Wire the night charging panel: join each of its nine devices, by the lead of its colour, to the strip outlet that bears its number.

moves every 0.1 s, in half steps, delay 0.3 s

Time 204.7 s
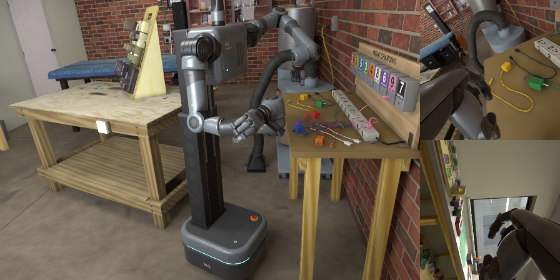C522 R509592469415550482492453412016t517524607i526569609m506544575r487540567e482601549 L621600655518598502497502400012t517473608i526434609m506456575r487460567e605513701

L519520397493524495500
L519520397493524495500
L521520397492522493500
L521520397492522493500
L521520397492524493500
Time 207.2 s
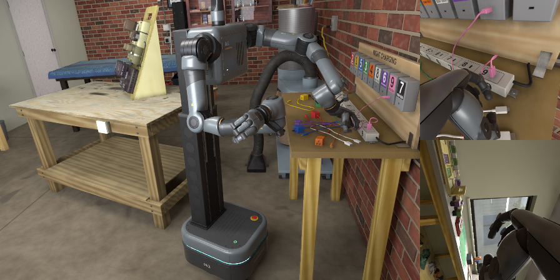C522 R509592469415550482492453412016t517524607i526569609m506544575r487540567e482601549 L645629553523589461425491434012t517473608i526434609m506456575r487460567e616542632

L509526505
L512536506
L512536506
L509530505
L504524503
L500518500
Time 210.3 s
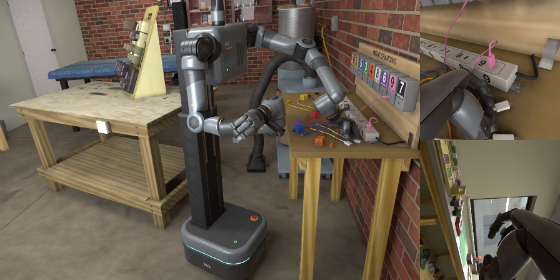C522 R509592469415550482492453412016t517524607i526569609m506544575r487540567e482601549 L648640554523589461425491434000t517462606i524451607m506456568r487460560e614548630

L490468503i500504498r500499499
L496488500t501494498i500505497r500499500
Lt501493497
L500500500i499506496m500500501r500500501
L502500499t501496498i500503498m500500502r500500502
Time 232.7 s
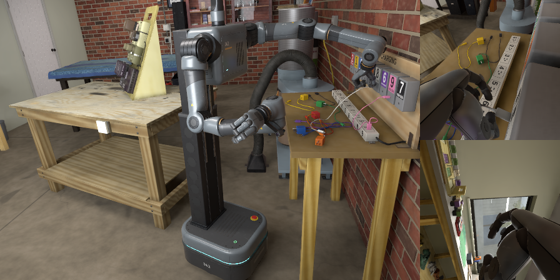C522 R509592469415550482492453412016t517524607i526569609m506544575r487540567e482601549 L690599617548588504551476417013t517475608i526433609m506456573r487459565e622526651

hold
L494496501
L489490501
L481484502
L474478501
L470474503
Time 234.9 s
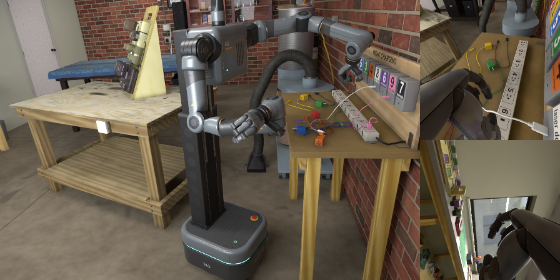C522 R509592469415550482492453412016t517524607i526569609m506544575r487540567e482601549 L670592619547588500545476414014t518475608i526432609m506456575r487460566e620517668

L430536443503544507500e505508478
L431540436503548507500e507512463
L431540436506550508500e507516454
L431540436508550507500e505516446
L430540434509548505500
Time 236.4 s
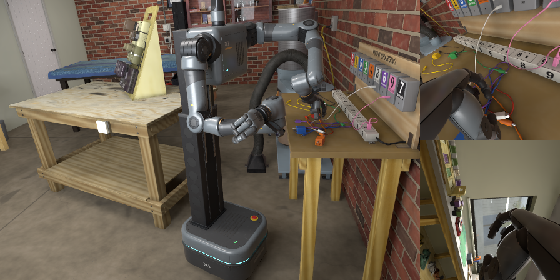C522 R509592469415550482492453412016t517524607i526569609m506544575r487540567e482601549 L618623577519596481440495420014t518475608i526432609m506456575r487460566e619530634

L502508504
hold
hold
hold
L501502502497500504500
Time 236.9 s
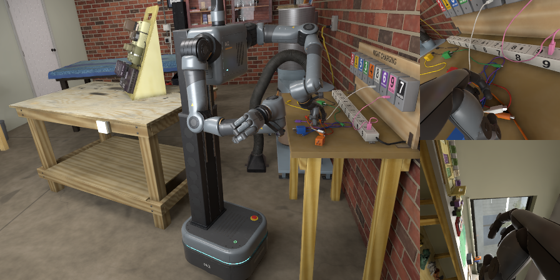C522 R509592469415550482492453412016t517524607i526569609m506544575r487540567e482601549 L618628578518597481438496422014t518475608i526432609m506456575r487460566e619532634

L502506504493500508500
L503510505489500514500
L504514509483500519500
L507518510481500525500
L505520511479500526500
L504520509479498526500
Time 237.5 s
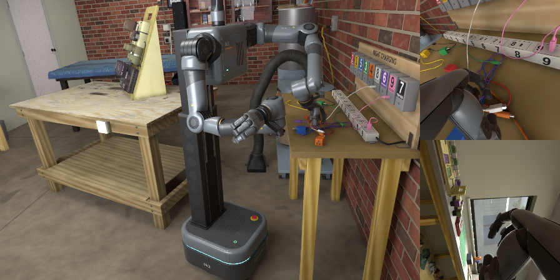C522 R509592469415550482492453412016t517524607i526569609m506544575r487540567e482601549 L618629578512596476438489422014t518475608i526432609m506456575r487460566e620532637

L506520508482498522500
L505520506485500516500
L502520504492500511500
L501518502496500506500
L500516500
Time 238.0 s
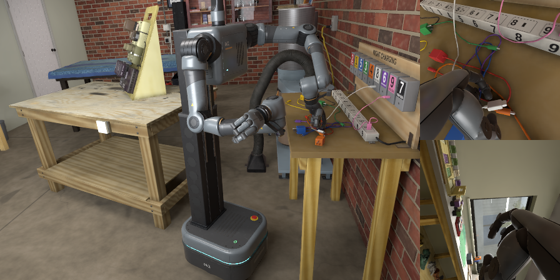C522 R509592469415550482492453412016t517524607i526569609m506544575r487540567e482601549 L619634580491591459445461426014t518475608i526432609m506456575r487460566e622534652

L500512500
L500510500
hold
hold
Lm500499501
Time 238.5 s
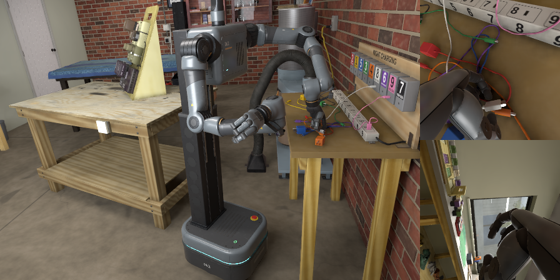C522 R509592469415550482492453412016t517524607i526569609m506544575r487540567e482601549 L619638580487589455447456428014t518475608i526432609m506457575r487460566e622536655

Li500499501
Lt500497500i500502501
Lt500495500i500504501
L497506499
L497506499i500505500
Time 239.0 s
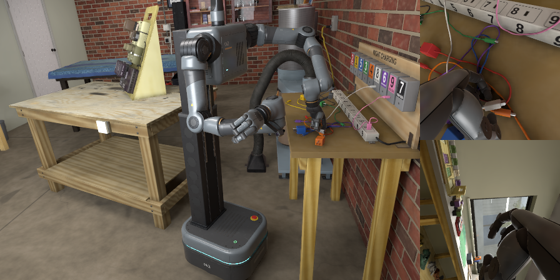C522 R509592469415550482492453412016t517524607i526569609m506544575r487540567e482601549 L619638580487589456447457427013t518475608i526433608m506456575r487460566e622536654

Li500505500
Lt499499500i499505500
Lt500498500i500502500
Lt499497500i500499500
Lt500496500
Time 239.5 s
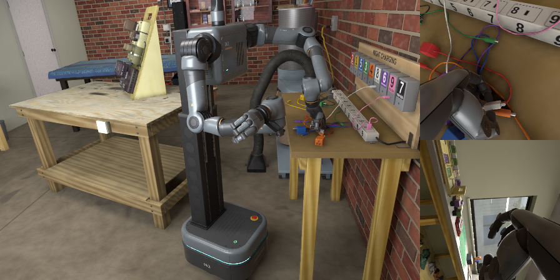C522 R509592469415550482492453412016t517524607i526569609m506544575r487540567e482601549 L619638580487589456447456428006t518470608i525439609m506456575r487460566e622536654

Lt500496499
Lt500496499m500500499
Lt500496499
Lt500499500
Lt501499499i500502499
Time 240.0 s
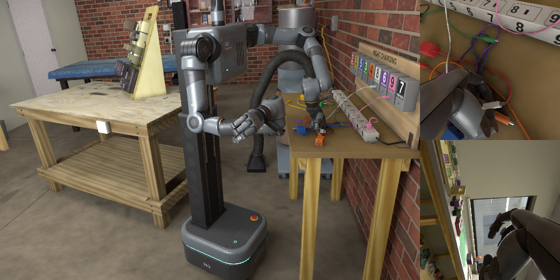C522 R509592469415550482492453412016t517524607i526569609m506544575r487540567e482601549 L619638580487589456447456428001t517466608i525440609m506456576r487460566e622536655

Lt501497498i500505498m500501497r500500497
Lt501495497i499507497
Lm500500497r500500497
Lt501495498m500500497r500500497
Lm500500497r500500497
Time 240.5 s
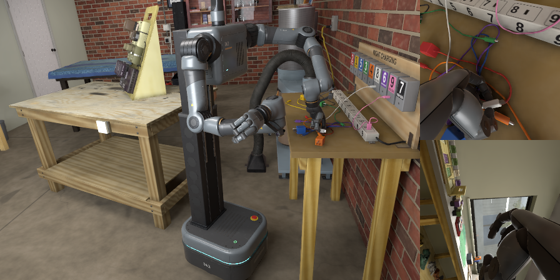C522 R509592469415550482492453412016t517524607i526569609m506544575r487540567e482601549 L619638580487589456447456428000t518464607i525441608m506456574r487460566e622536655

Lm500500497
Lm500500497r500500497
hold
Li500506497m500500497r500499497
hold
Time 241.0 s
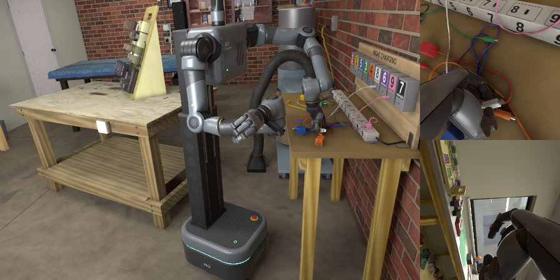C522 R509592469415550482492453412016t517524607i526569609m506544575r487540567e482601549 L619639580487589456447456428000t517463606i525442608m506456570r487460561e622536655

Lm500500497
Lm500500497r500499499
hold
hold
hold
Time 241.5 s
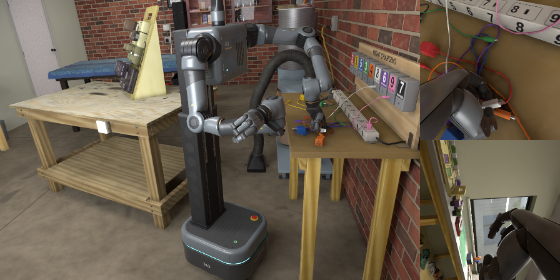C522 R509592469415550482492453412016t517524607i526569609m506544575r487540567e482601549 L619639580487589456447456428000t517463606i525442608m506456566r487459558e622536655

L500496500t501492497i499508496m500499500
L500490500t501491497r500499499
L502484499i499509495
L505478497t502493497i500508496
L510474493
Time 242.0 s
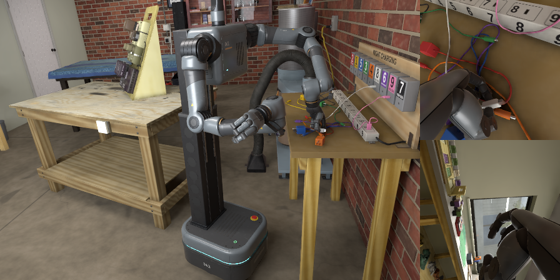C522 R509592469415550482492453412016t517524607i526569609m506544575r487540567e482601549 L619638580487589456447456428000t517463606i525443608m506456563r487458557e622536655

L514474491
L514480491
L511486495
L505492497
hold
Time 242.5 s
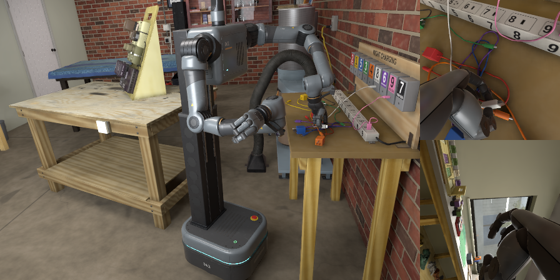C522 R509592469415550482492453412016t517524607i526569609m506544575r487540567e482601549 L621633579487588455447456428000t516462606i525443609m506455564r486457556e622533656

hold
hold
hold
hold
hold
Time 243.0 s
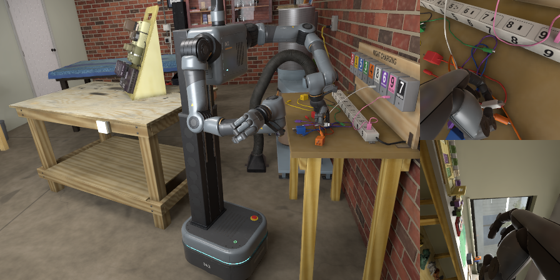C522 R509592469415550482492453412016t517524607i526569609m506544575r487540567e482601549 L622631578487589455447456428000t516462606i525443609m506455564r486457556e622532656

hold
L505500497504496498500
L511498495509492496500
L519498489516488492500
L527498482522484490500
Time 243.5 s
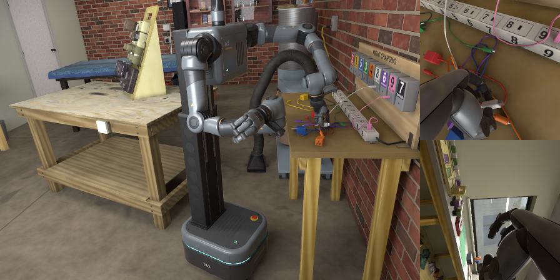C522 R509592469415550482492453412016t517524607i526569609m506544575r487540567e482601549 L622631578487589455447456428000t516462606i525443609m506455564r486457556e622532656

L531498481524480486500
L531498481526478485500
L532498483527478487500
L533500482527478487500
L532504480526480485500
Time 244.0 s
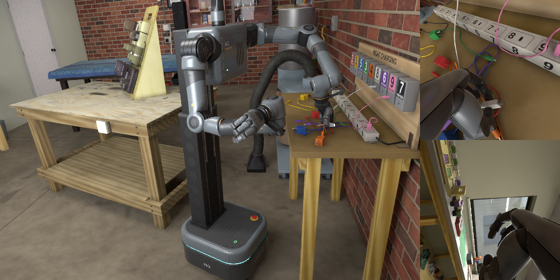C522 R509592469415550482492453412016t517524607i526569609m506544575r487540567e482601549 L629631575499595469454472416000t516462606i525443609m506455564r486457556e621534644

L532510480526480485500
L533518482527478487500
L533522482527478487500t502491496i499509495
L530520483523482487500
L520516490515488490500
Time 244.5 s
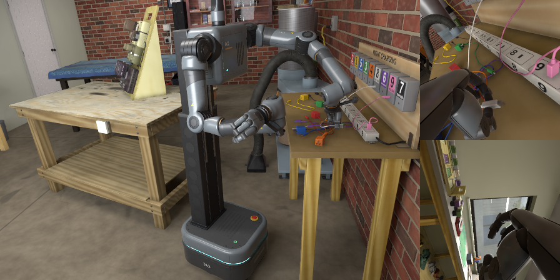C522 R509592469415550481492453412016t517524607i526569609m506544575r487540567e482601549 L639632571516599498472503404000t516462606i525443609m506455564r486457556e610543618

L510508497508494494500
hold
hold
hold
hold
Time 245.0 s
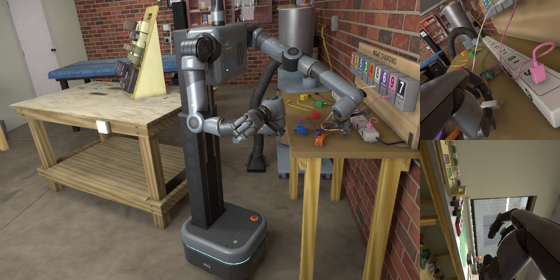C522 R509592469415550482492453412016t517524607i526569609m506544575r487540567e482601549 L644636568522596516485519403000t516462606i525443608m506455564r486457556e591555603

hold
hold
hold
L500502500500502500500
L500506500500506500500
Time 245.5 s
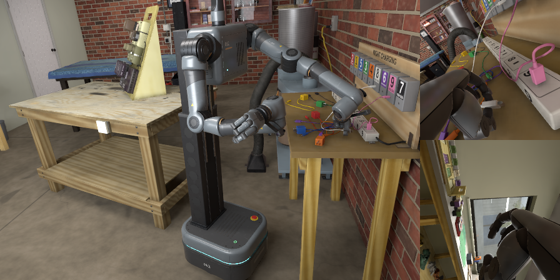C522 R509592469415550482492453412016t517524607i526569609m506544575r487540567e482601549 L645637568522596516485519403000t516462606i525443608m506455564r486457556e591555603

L501510497500510500500
L501512497500512500500
L499512498500512500500
L500508500500508500500
hold
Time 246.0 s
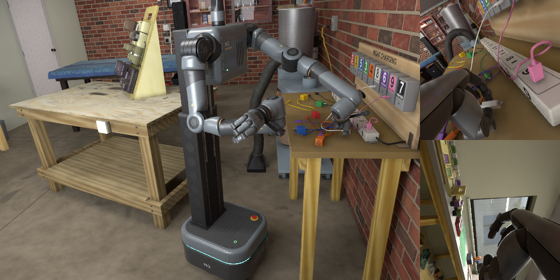C522 R509592469415550482492453412016t517524607i526569609m506544575r487540567e482601549 L645638568523596515481519404000t516462606i525443608m506455564r486457556e592555604

hold
hold
Lt502495498i500505497
Lt500501500i500501500
Li500499500
Lt500502500i500498500
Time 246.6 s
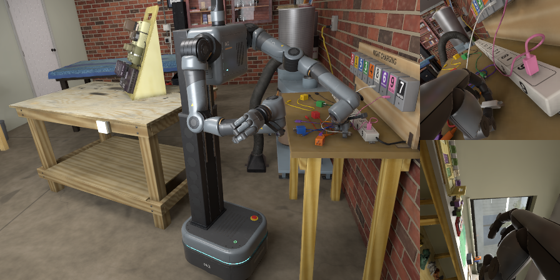C522 R509592469415550482492453412016t517524607i526569609m506544575r487540567e482601549 L645640568524596513475519405000t516462606i525443608m506455564r486457556e594555605

Lt500502500i500498500
Lt500503500i500497500
Lt501509501i501492500m500501504r500502504
Lt501510502m500500506r500503506
Lm500500506r500502507
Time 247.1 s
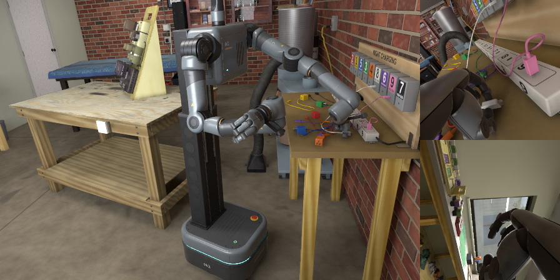C522 R509592469415550482492453412016t517524607i526569609m506544575r487540567e482601549 L645640568524596513475519405000t516464607i525440609m506455564r486457556e594555605

Lt501504500m500500506r500501506
Lm500501505r500500505
Lm500501504
hold
hold
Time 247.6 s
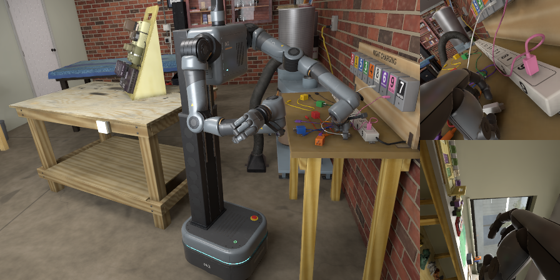C522 R509592469415550482492453412016t517524607i526569609m506544575r487540567e482601549 L645639568524596513475519405014t517475608i526433609m506456571r487460564e594555605

Lm500500501
hold
L500498500
L500494500
L499486498
L499478498
L498474492
L497470484
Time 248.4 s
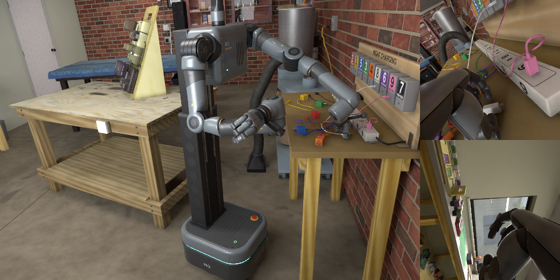C522 R509592469415550482492453412016t517524607i526569609m506544575r487540567e482601549 L645639568524596513475519405014t517475607i526432609m506456575r487460566e595553605

L495470476
L495472471
L494478474
L498484481
L499490489
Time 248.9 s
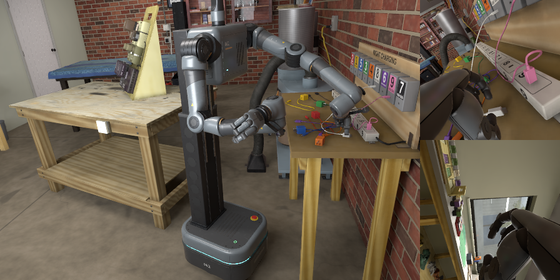C522 R509592469415550482492453412016t517524607i526569609m506544575r487540567e482601549 L644631563524596513475519405014t517475607i526432609m506456575r487460566e594550603

hold
hold
hold
L500496500
L500490500497500499500
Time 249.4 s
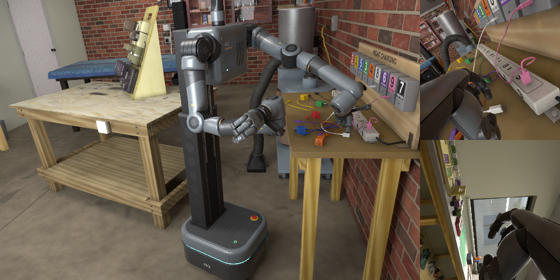C522 R509592469415550482492453412016t517524607i526569609m506544575r487540567e482601549 L644628560524596514475519405014t517475607i526432609m506456575r487460566e590550600

L500482500495502498500
L497478504495502498500
L490476507489502496500
L482476509481504493500
L479486512476506492500
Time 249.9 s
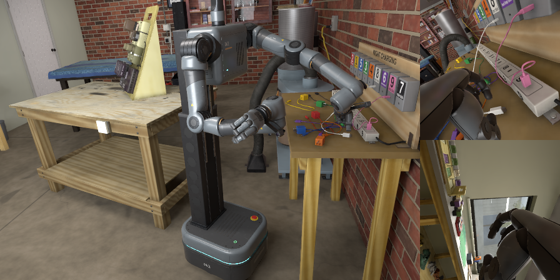C522 R509592469415550482492453412016t517524607i526569609m506544575r487540567e482601549 L643626560525596511475517405014t517475607i526432609m506456575r487460566e595547603

L479498517475506490500
L480514519475504490500
L485524519478504491500
L492528515484504494500
L496526511489502496500
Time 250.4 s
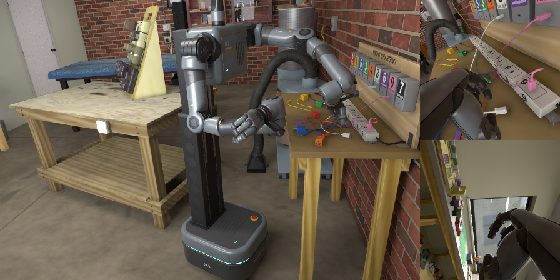C522 R509592469415550482492453412016t517524607i526569609m506544575r487540567e482601549 L639623563534593489471499404014t517475607i526432609m506456575r487460566e611535618

L502522508495502498500
L503516505
hold
hold
hold
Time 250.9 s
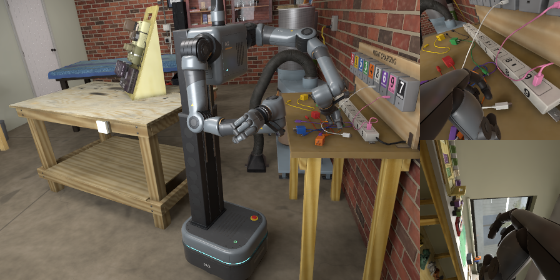C522 R509592469415550482492453412016t517524607i526569609m506544575r487540567e482601549 L638629565537591479469491405014t517475607i526432609m506456575r487460566e613536622

L502506504
L504514509
L507524514
L511530517500498500500
L510532515
L505528511
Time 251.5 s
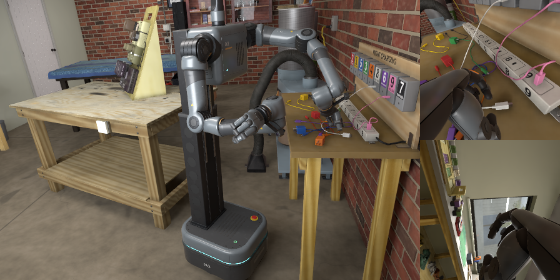C522 R509592469415550482492453412016t517524607i526569609m506544575r487540567e482601549 L638631566537591480469491405014t517475607i526432609m506456575r487460566e613537623

L501524506
L501518502
L500512500
L500508500
hold
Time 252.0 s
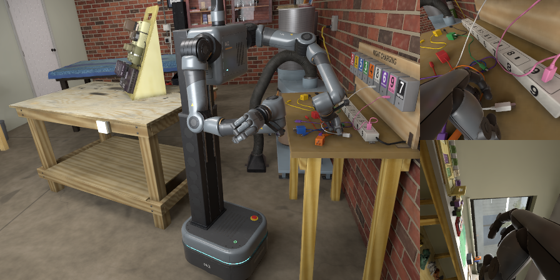C522 R509592469415550482492453412016t517524607i526569609m506544575r487540567e482601549 L640638570537591480470491405014t517475607i526432609m506456575r487460566e613541623

hold
hold
Lt500496500i500504500
L500502500t500495500i500505500
Li500505500
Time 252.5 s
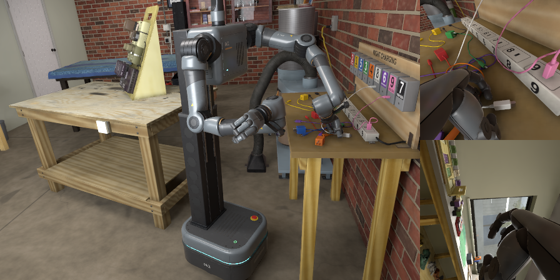C522 R509592469415550482492453412016t517524607i526569609m506544575r487540567e482601549 L640640569537591480469491405014t517475607i526432609m506456575r487460566e612543623

Li500505500
Li500505500
Lt500499500i500505500
Lt500498500i500505500
Lt500497500i500505500
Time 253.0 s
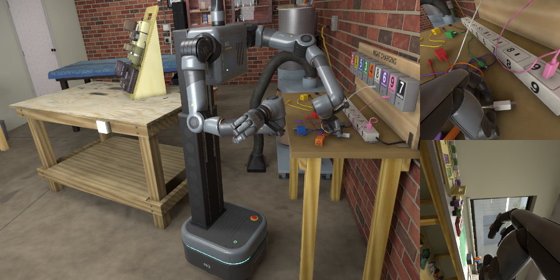C522 R509592469415550482492453412016t517524607i526569609m506544575r487540567e482601549 L640641569537591480470491405006t517470608i525438609m506456575r487460566e612543623

Lt500496500i500505500
Lt500496500i500505500
Lt500496500i500505499
Lt500496500i500505499
Lt500498499i500503498
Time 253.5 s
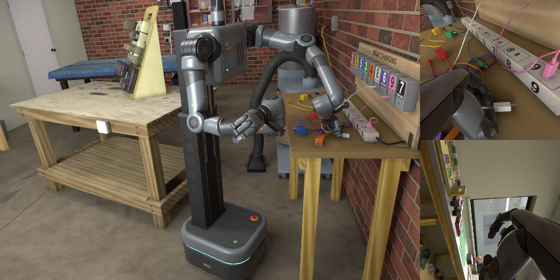C522 R509592469415550482492453412016t517524607i526569609m506544575r487540567e482601549 L640641569537591480470491405000t517467608i525446609m506456575r487460566e612543623

Lt501492496i499507495m500500497r500500498
Lt502488494i499512492r500500497
L500498500t502487494i499512492m500500497
L498492501m500500497r500500497
L499486503t503490495i499510493m500500497r500500497
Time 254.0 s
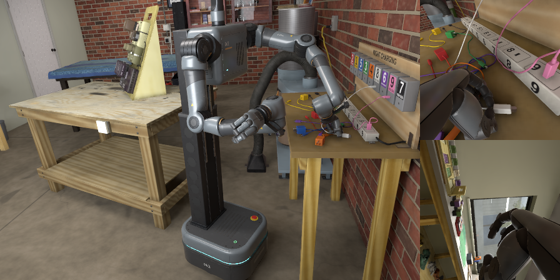C522 R509592469415550482492453412016t517524607i526569609m506544575r487540567e482601549 L640640569537591480470491405000t517465608i524449609m506456574r487460566e612543623

L501478502t503493497i500507495m500500497
L497470504t502496498i499505497m500500497r500500497
L494462505t502496499i500504498r500499499
L493454508m500500501r500499500
L491450509
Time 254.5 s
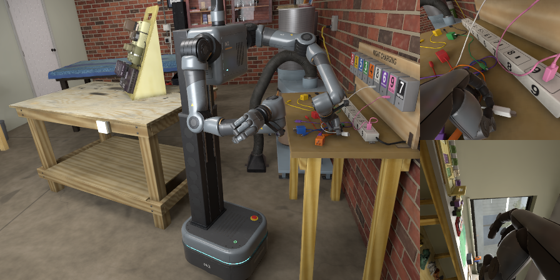C522 R509592469415550482492453412016t517524607i526569609m506544575r487540567e482601549 L640638570537591480469491405000t516463607i524450609m506456569r487459561e613541624

L491452509501500502500r500500502
L490456507m500500501
L494468505
L497478504
L499490503
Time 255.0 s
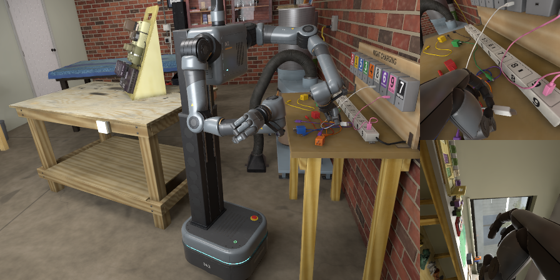C522 R509592469415550482492453412016t517524607i526569609m506544575r487540567e482601549 L638624572536591480469491405000t516463608i524450609m506456569r487459561e617531629

hold
hold
hold
hold
hold
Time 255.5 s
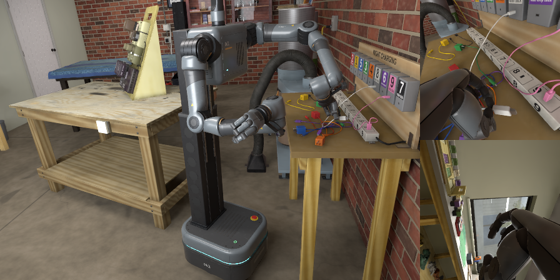C522 R509592469415550482492453412016t517524607i526569609m506544575r487540567e482601549 L637620573536591480469491405000t516463608i524450609m506456570r487459562e617529630

hold
L499498503496496502500
L500496504491492504500
L501494506483486506500
L503492510476480510500
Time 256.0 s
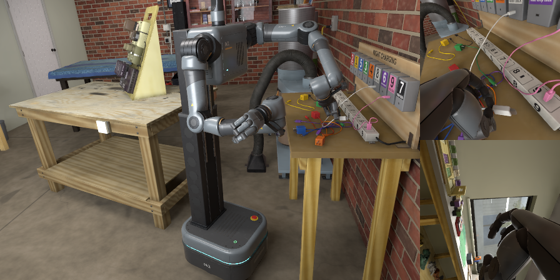C522 R509592469415550482492453412016t517524607i526569609m506544575r487540567e482601549 L637621573536591480469492405000t516463608i524450609m506456570r487459562e617529630

L501490515468474516500
L502488519460468517500
L502488519458462518500
L501488520456460519500
L500488518456460519500
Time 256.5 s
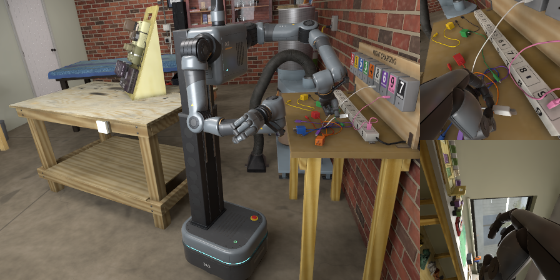C522 R509592469415550482492453412016t517524607i526569609m506544575r487540567e482601549 L637618575533588466489468406000t516463608i524450609m506456570r487459562e621528644

L502488517456460519500e499498580
L500488518456460519500e494496579
L499488516458460518500
L499488516458458518500
L499488516458458518500
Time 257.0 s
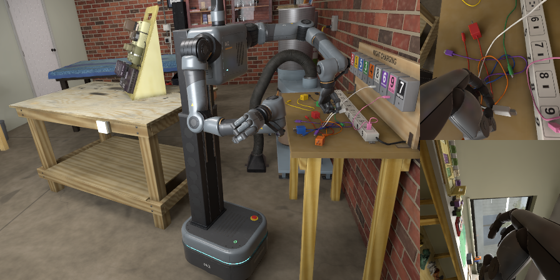C522 R509592469415550482492453412016t517524607i526569609m506544575r487540567e482601549 L638615578535577447526438427000t516463608i524450609m506456570r487459562e622528662

L499488516459458520500
L497490517459458520500
L498488514460458517500
L498488514460458517500
L498488514460456519500
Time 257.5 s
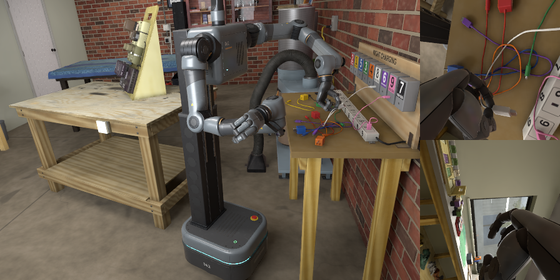C522 R509592469415550482492453412016t517524607i526569609m506544575r487540567e482601549 L638611582547561436560425473000t516463608i524450609m506456570r487459562e618528681

L498486514460456519500
L501488511460458519500
L508490507459458520500
L517492503459456520500
L528496498460456517500
